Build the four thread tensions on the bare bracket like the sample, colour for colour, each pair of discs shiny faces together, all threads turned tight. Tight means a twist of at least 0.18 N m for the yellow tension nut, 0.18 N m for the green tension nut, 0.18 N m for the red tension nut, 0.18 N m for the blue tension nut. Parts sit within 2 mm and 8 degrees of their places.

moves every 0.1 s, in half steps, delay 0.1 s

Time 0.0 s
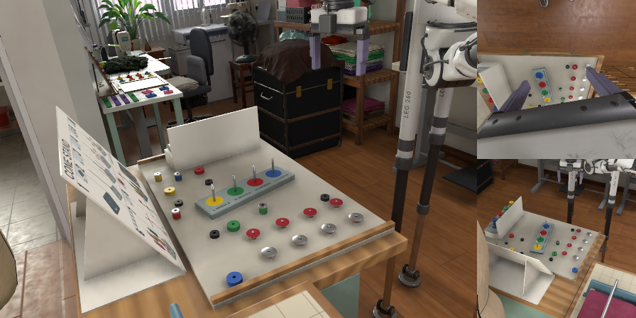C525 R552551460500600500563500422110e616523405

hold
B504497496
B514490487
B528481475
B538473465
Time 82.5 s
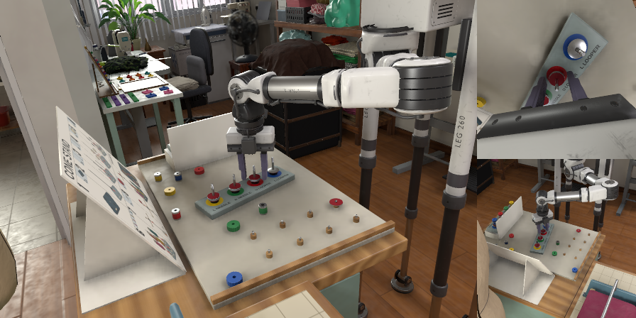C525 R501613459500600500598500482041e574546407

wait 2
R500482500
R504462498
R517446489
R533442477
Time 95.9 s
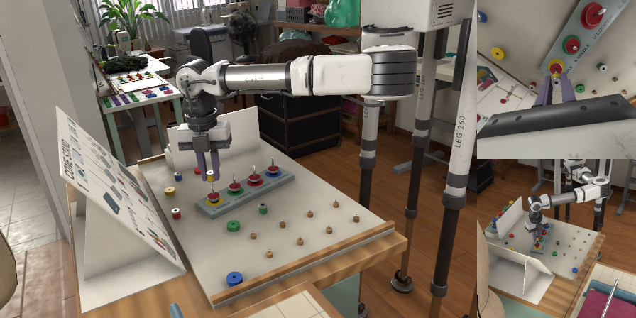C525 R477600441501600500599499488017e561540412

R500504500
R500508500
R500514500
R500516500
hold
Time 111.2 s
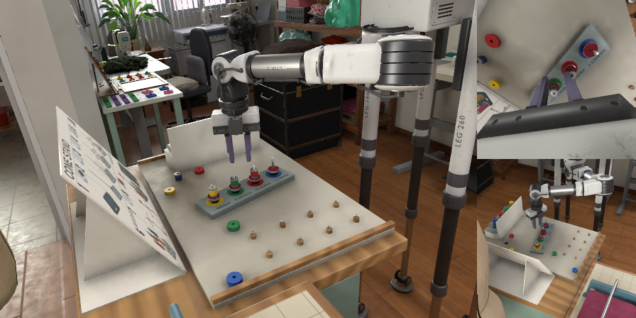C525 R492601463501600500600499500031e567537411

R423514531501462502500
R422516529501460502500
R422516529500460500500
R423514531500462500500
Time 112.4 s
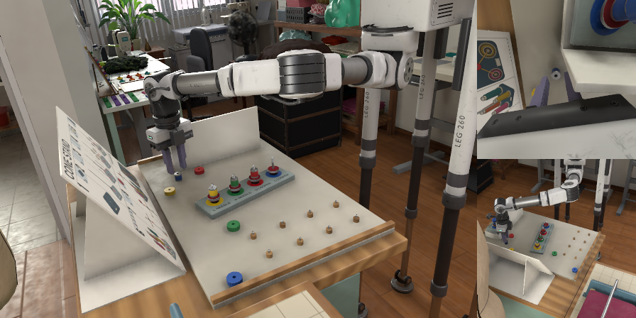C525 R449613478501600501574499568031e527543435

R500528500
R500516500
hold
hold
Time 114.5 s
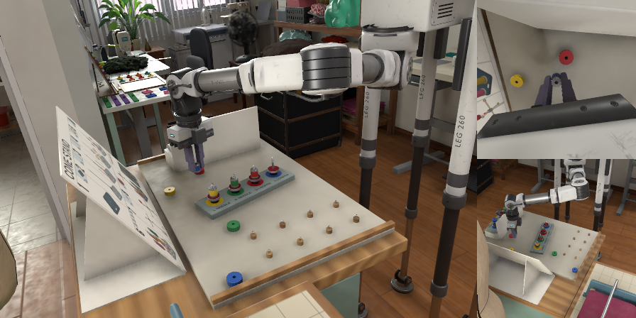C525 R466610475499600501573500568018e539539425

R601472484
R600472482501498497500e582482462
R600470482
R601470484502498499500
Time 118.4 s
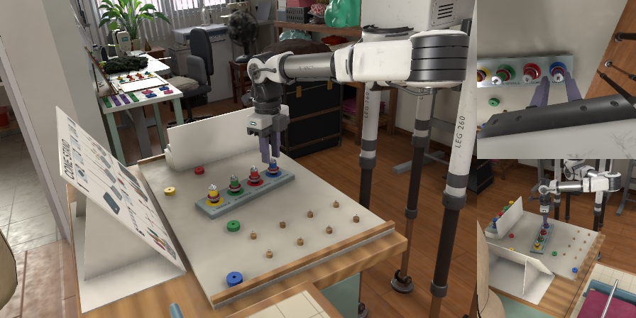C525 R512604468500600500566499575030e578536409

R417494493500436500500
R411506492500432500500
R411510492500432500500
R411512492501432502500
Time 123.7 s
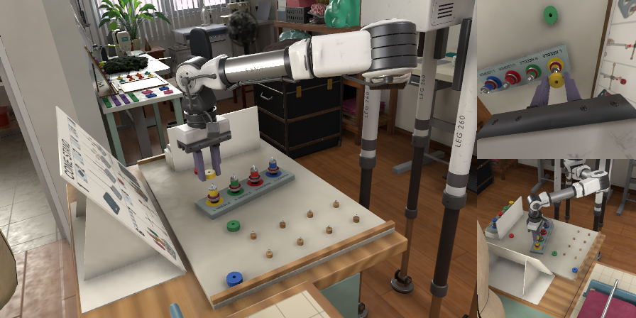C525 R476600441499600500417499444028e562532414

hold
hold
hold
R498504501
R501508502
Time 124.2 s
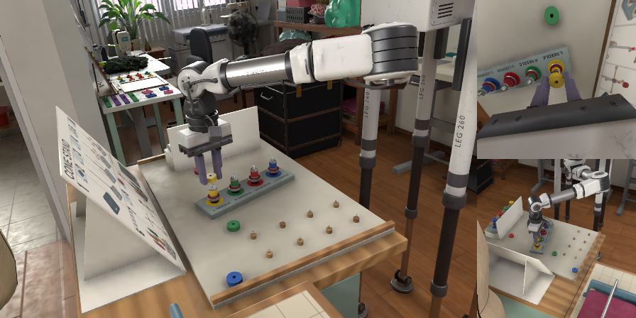C525 R476601440500600499417499444028e562533414

R501512502
R500512500
R500514500
R500512500
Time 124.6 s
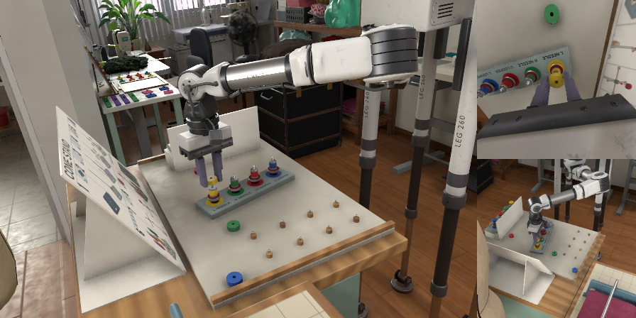C525 R476603441500600499417499444028e561533414

R500514500
hold
hold
R500502500500546500500
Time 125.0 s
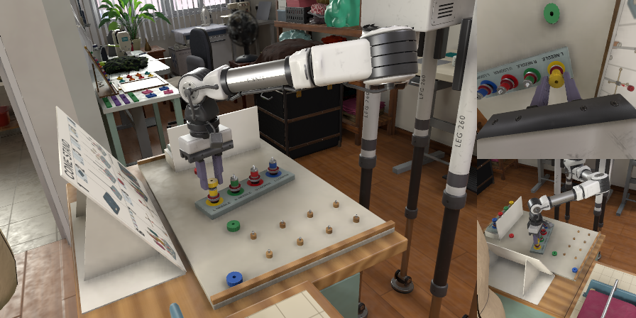C525 R476605441500600499417499444028e561534414

R500502500500594500500
R498502501500616500500
R498502501500616500500
R498502501500618500500
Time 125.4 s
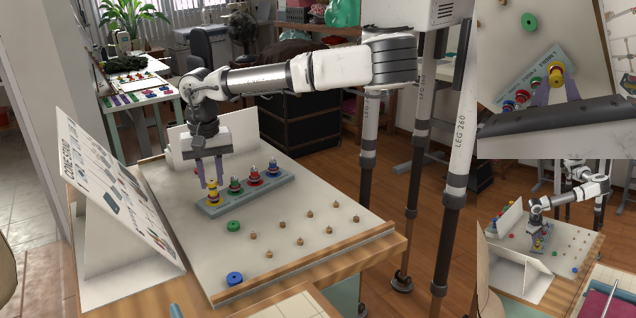C525 R476605441500600500400500493028e561537413

R498502501500618500500
R498502501500618500500
R498502501498618501500
R499502503498618501500
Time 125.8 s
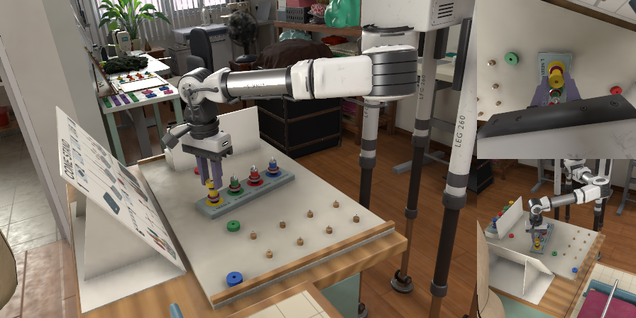C525 R477605441500600500429500570028e561541412

R499500503500618500500e500526496
R499500503500618500500
R501500502500618500500
R501500502500618500500
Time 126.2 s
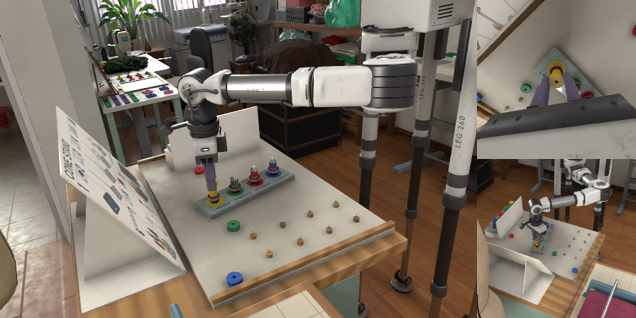C525 R477605441500600500505500600028e561546411

R501500502500618500500
R501500502500618500500
R501500502500618500500
R501500502500618500500
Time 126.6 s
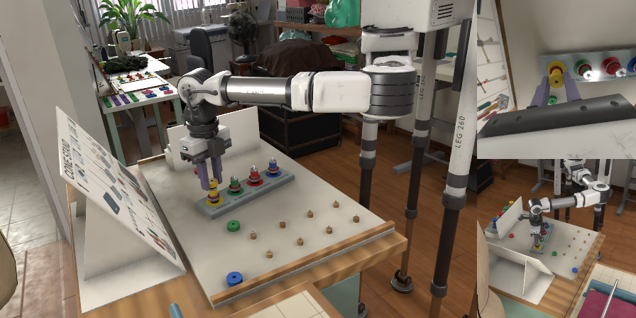C525 R476605441501600500578499563028e561548411

R501500502500620500500
R501500502500620500500
R501500502501618502500
R500500500501618502500
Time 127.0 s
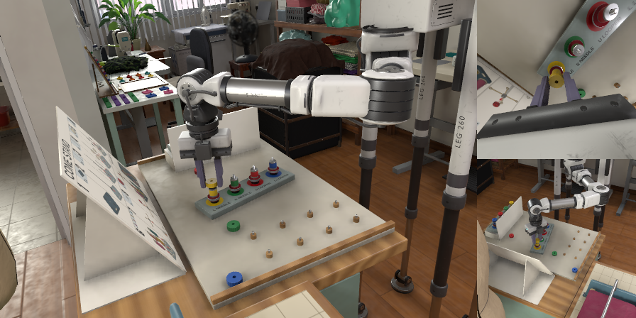C525 R476605441501600500599499483028e560550411

R502500499499618503500
R500500500498618501500
R500500500500616500500
R500500500500616500500
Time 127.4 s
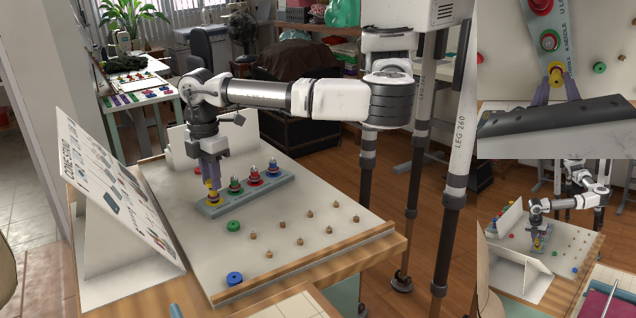C525 R476605441500600499552499415028e560552410

R502500499500608500510
R502500499500570500509
hold
R500500500
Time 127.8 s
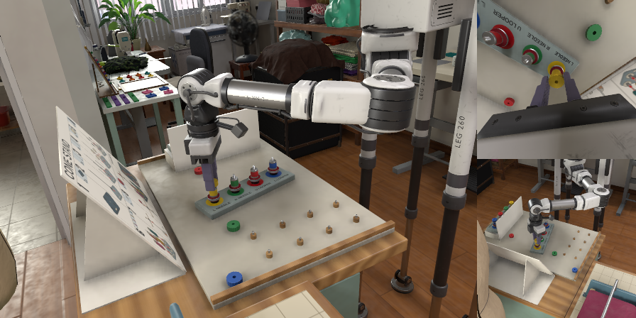C525 R477605441500600500484500401034e561554410

R498500501500492500500
R498500501500454500500
R500500500500412500500e500500500
R500498500500390500500
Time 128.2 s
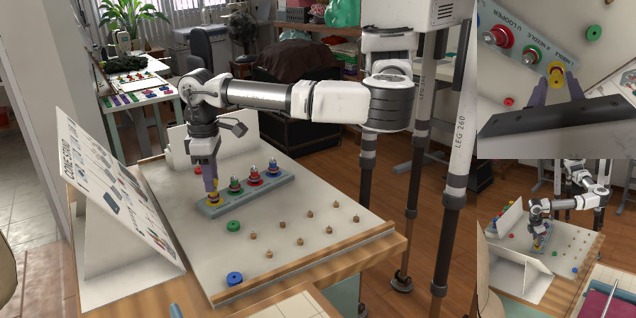C525 R476605441500600500495500400037e560553410

R500498500500386500500
R500500500500386500500
R500500500502384499500
R500500500502384499500
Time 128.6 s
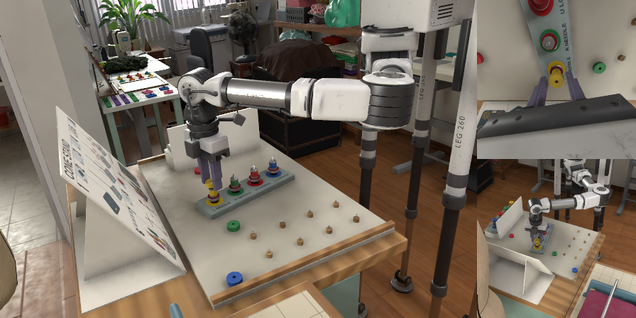C525 R476605441500600499569499427037e560552410

R500500500500386500500
R500500500500386500500
R500500500500384500500e500498500
R500500500500384500500
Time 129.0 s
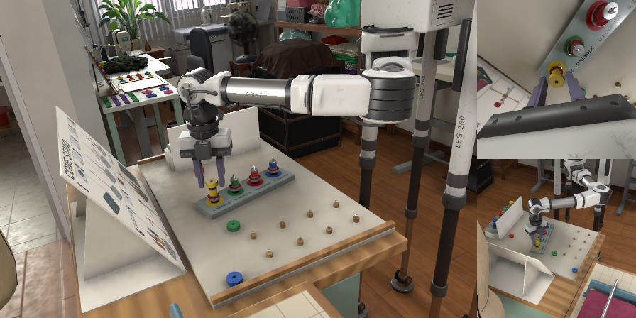C525 R476605441500600500600500502037e561550411

R500500500500386500500
R500500500502386499500
R500500500503386501500
R500500500500386500500
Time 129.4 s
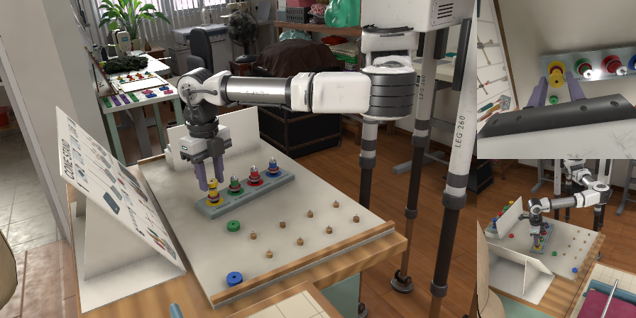C525 R476605441501600501557499582037e561548411

R500500500500386500500
R500500500500384500500
R500500500500384500500
R500498500500386500500
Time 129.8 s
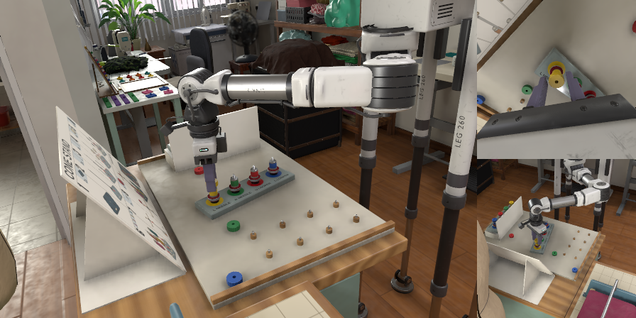C525 R476605441500600500488500599037e561545411

R498500501500386500500
R500500500502384499500
R500500500502384499500
R500500500500386500500
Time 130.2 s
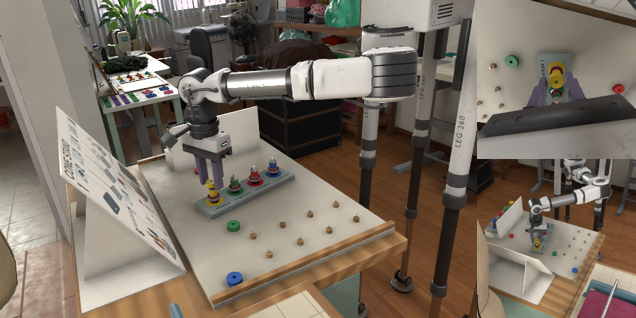C525 R476605441500600500418500558037e561541412

R500500500500386500500e500484504
R501500502500386500500
R500500500500384500500
R500498500500386500500
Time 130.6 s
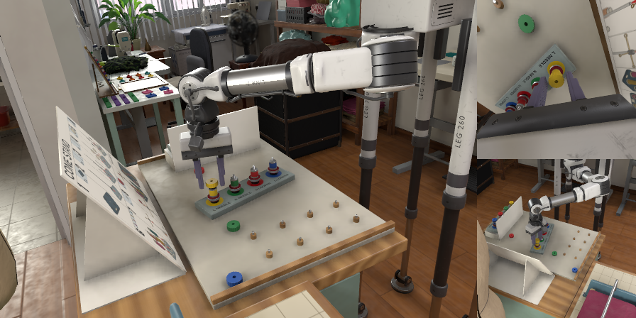C525 R476605441500600500402500478037e562537413

R500500500502394499463
R500500500502432499500
R500500500500472500500
hold
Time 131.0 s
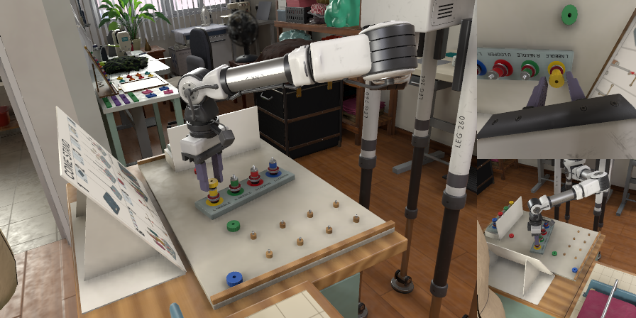C525 R476605441500600500439500420037e561532415

hold
R500500500
hold
hold
R500500500500550500500
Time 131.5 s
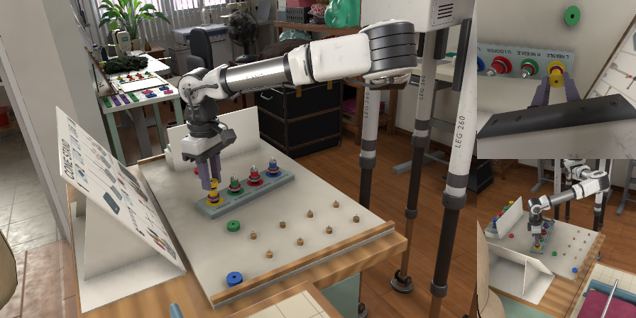C525 R476605441500600499442499419027e561532415

R500500500500600500500
R500500500500622500500
R500500500500624500500
R500500500500624500500e501532490
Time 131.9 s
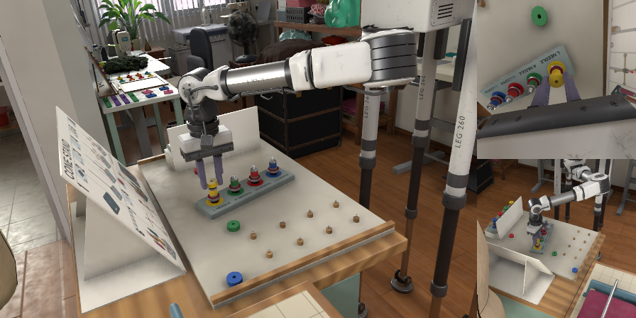C525 R476605441500600500403500474027e561535413

R500500500498624501500
R500500500499624503500
R500500500500624500500
R500500500500624500500
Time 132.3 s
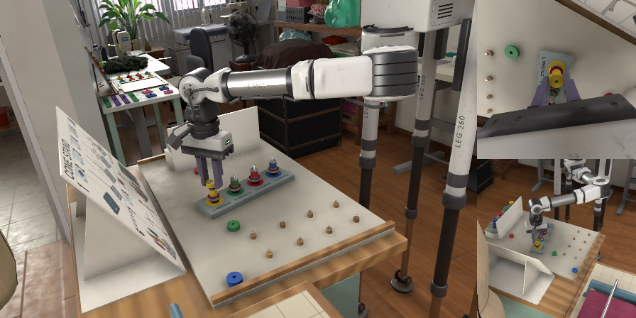C525 R477605441500600500420500559027e562541412

R500500500500624500500
R500500500500624500500
R500500500500624500500
R500500500501624502500
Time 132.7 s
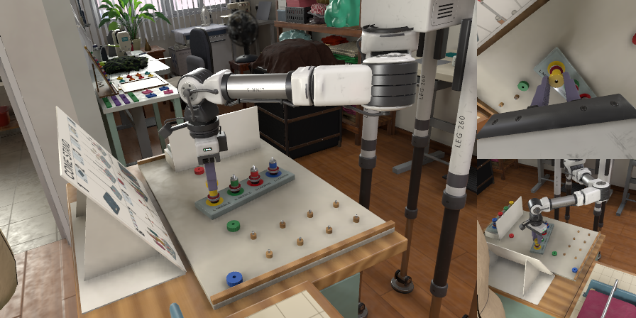C525 R477605441500600500496500600027e561545411

R498500501501624502500
R500498500498624501500
R500498500498624501500
R500498500500624500500
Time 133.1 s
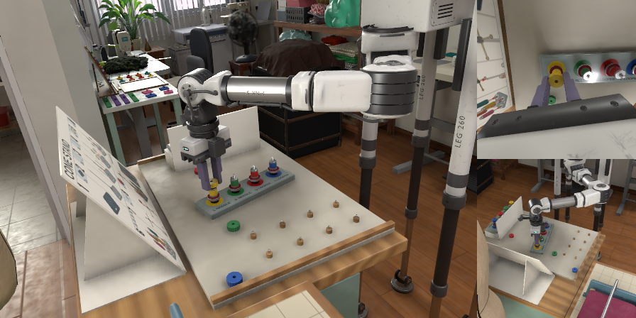C525 R477605441500600500576500565027e561548411

R500498500500624500500
R500498500500624500500
R500498500500622500500
R500498500500622500500
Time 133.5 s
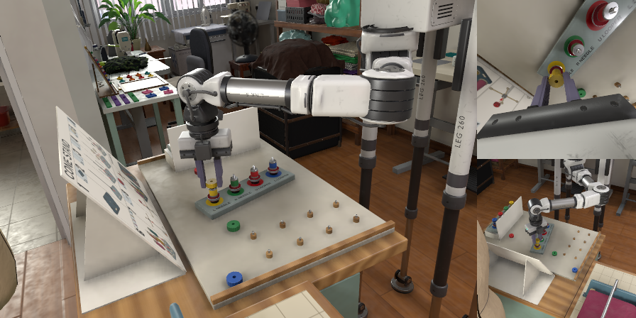C525 R476605441501600500598499481027e561550410

R500498500500624500500
R500498500501624502500
R500498500501624502500e499518498
R500498500498624501500
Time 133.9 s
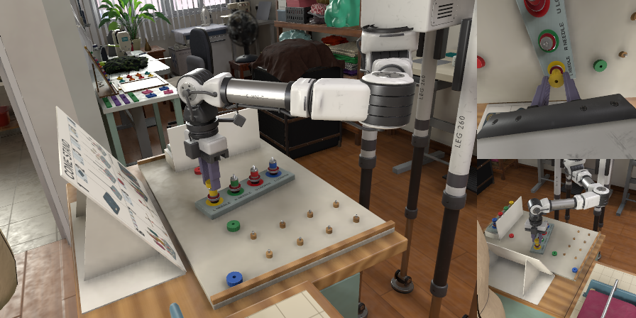C525 R476605441500600500537500407027e560553410

R500498500498616501510
R500498500498574501500
R502498499500528500500
hold
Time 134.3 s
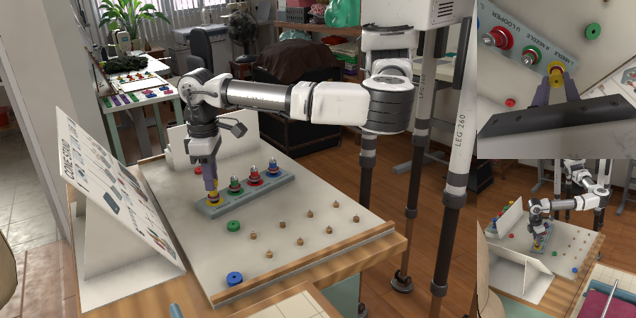C525 R476605441500600500483500402030e560554410

R500500500500500500500
hold
R500500500500492500500
R500500500500454500500
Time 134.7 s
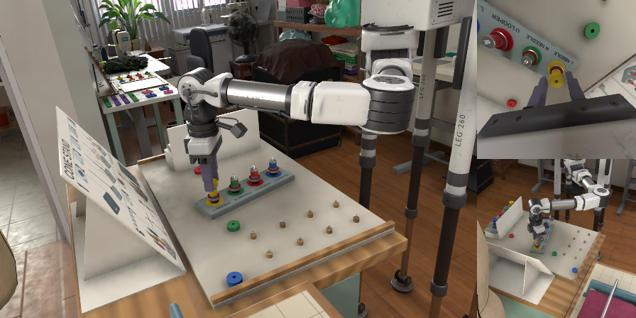C525 R476605441500600500483500402037e560554410

R500500500500412500500
R500500500500390500500
R500500500500386500500
R500500500502384499500
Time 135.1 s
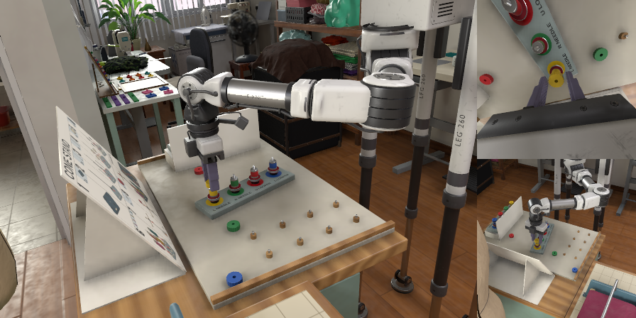C525 R476605441500600499544499410037e560553410

R501500502502384499500
R500500500500386500500
R500500500500386500500
R500500500502386499500e504496500
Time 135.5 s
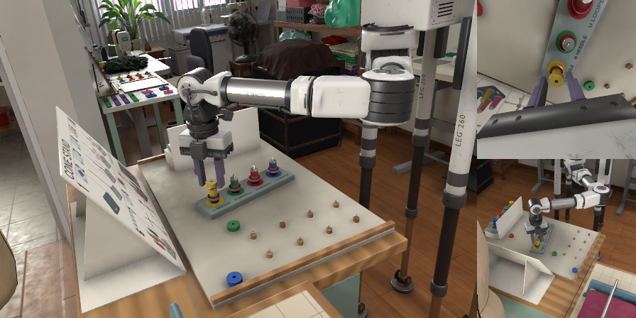C525 R476605441500600499596499472037e560551410

R500500500502384499500
R500500500500384500500
R500498500500386500500
R501500502500386500500e500496500
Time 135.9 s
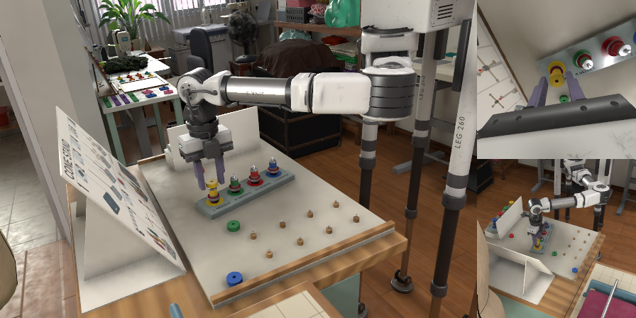C525 R476605441500600500585500553037e561549411

R500500500500386500500
R500502500500386500500
R500500500500384500500
R500500500500384500500
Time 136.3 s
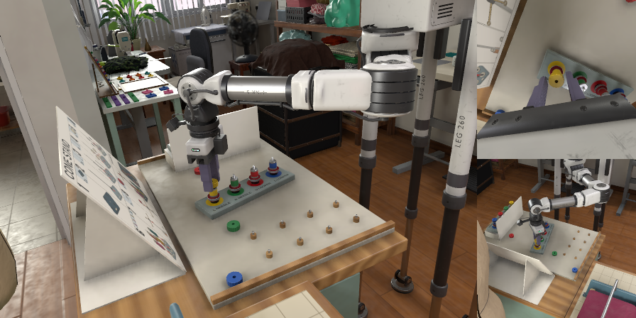C525 R477605441500600500519500598037e561547411

R500500500500386500500
R500500500503386501500
R500500500503384501500
R500500500500384500500
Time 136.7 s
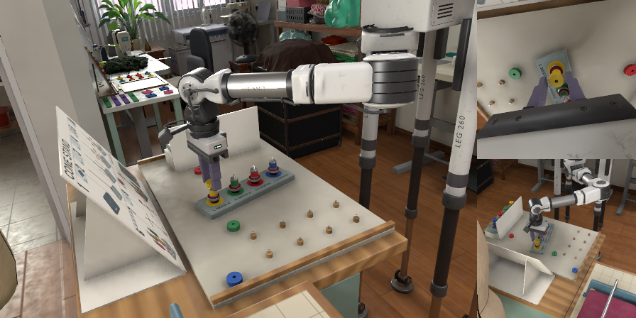C525 R477605441499600501440499580037e561544411

R500500500499386498500
R498498501500386500500
R500500500500386500500
R500500500502386499500
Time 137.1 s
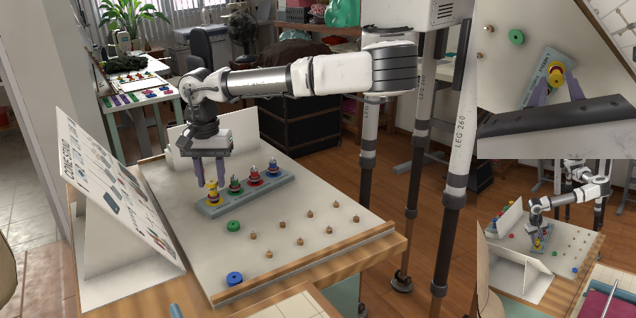C525 R476605441499600500400499509037e561539412

R500500500502384499500e498484505
R500500500500384500500
R500500500500394500463
R500500500500432500500
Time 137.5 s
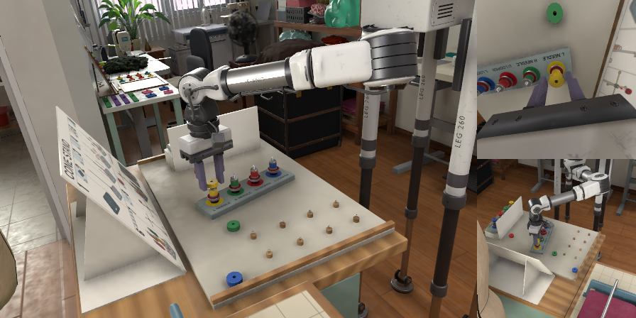C525 R476605441500600500426499432037e561535413

hold
R500500500500496500500
hold
hold
R500500500500546500500
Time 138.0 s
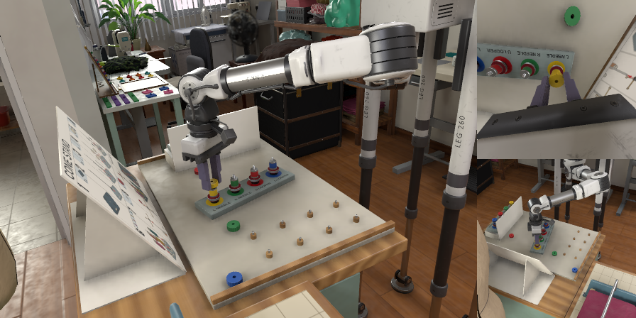C525 R476605441500600499442499419028e561533414

R500500500500592500500
R500500500500614500500
R500500500500614500500
R500500500500614500500
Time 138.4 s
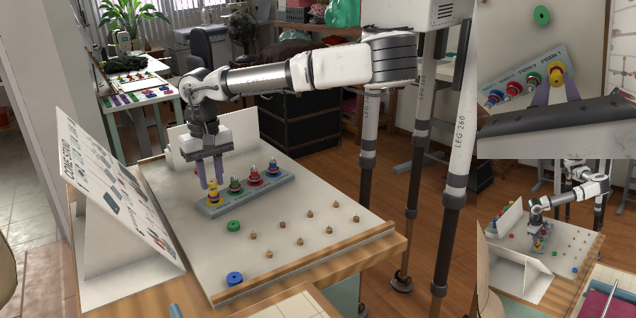C525 R476605441500600500405500469028e561536413

R500500500500616500500
R500500500498616501500
R500500500498614501500e499528494
R500500500500614500500
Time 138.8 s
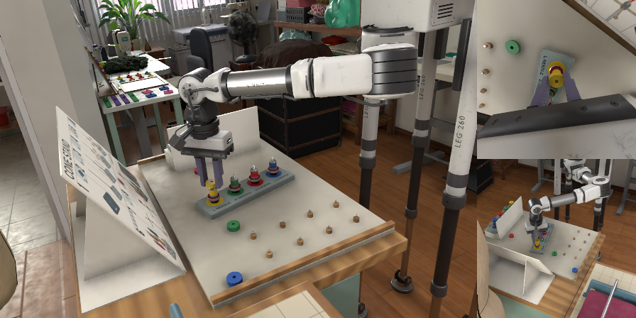C525 R477605441500600500413500550028e561540412

R500500500500616500500
R500500500500616500500
R500500500500614500500
R500500500500614500500
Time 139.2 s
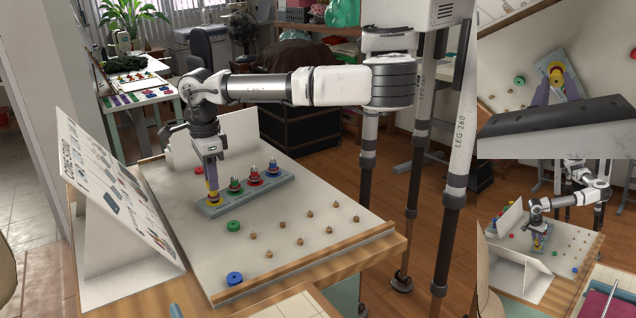C525 R477605441500600500478500598028e561545411

R500500500500616500500
R500498500500616500500
R500498500500616500500
R500498500501614502500
